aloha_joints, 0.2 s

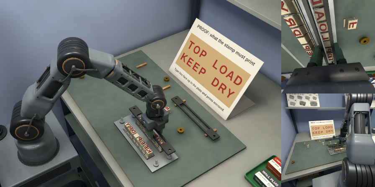R joints 23 31 104 1 44 -113, 479 -173 74, 0 1 -100, 100 -1 0, 35. Torso joints 504. Base. Camera -12 -851 1070, 39 62 -69, 84 -54 0
[0.396, 0.543, 1.824, 0.015, 0.776, -1.973, 0.37, 0.504, 0.000, 0.000, 0.000]

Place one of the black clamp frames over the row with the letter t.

[0.398, 0.545, 1.823, 0.016, 0.775, -1.975, 0.00, 0.504, 0.000, 0.000, 0.000]
